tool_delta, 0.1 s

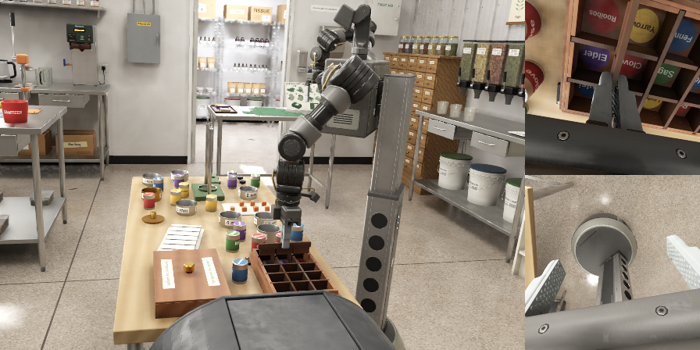R 275 242 2343, 0 100 0, 79 0 62, 110. L 96 544 1267, 0 100 0, 23 0 -97, 4. Base. Camera 625, 2 26 96, 100 -6 0

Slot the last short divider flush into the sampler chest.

R500500500 L500500505500500500496 B500500500
